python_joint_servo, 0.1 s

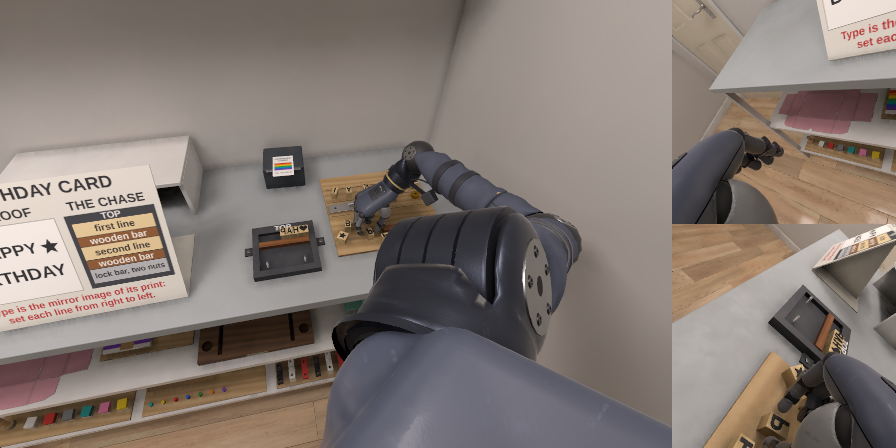R joints -36 50 41 83 96 -78 -84, 277 -573 34, 0 0 -100, 69 73 0, 14, tips 15 26 125, 15 67 125, 7 43 74, -10 40 66, -22 39 59. L joints 57 46 -70 95 38 -62 54, 611 227 99, 0 0 -100, -100 0 0, 96, tips 15 12 123, 21 -106 124, 4 -106 125, -13 -107 122, -28 -104 102. Torso joints 795. Base. Head -60 48. Camera 89 -68 654, 33 -58 -75, -87 -50 0
right.servo_j([-0.631, 0.869, 0.716, 1.447, 1.676, -1.361, -1.463])
right.gripper.move(0.014)
right.move_thumb(0.015, 0.026, 0.125)
right.move_index(0.015, 0.067, 0.125)
right.move_middle(0.007, 0.043, 0.074)
right.move_ring(-0.010, 0.040, 0.066)
right.move_little(-0.022, 0.039, 0.059)
left.servo_j([0.996, 0.806, -1.229, 1.658, 0.671, -1.088, 0.936])
left.gripper.move(0.096)
left.move_thumb(0.015, 0.012, 0.123)
left.move_index(0.021, -0.106, 0.124)
left.move_middle(0.004, -0.106, 0.125)
left.move_ring(-0.013, -0.107, 0.122)
left.move_little(-0.028, -0.104, 0.102)
torso.move(0.795)
base.move(0.000, 0.000, 0.000)
head.move(-1.053, 0.842)

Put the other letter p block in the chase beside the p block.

right.servo_j([-0.632, 0.868, 0.716, 1.448, 1.675, -1.361, -1.463])
right.gripper.move(0.006)
right.move_thumb(0.015, 0.032, 0.125)
right.move_index(0.015, 0.063, 0.125)
right.move_little(-0.021, 0.039, 0.060)
head.move(-1.051, 0.842)
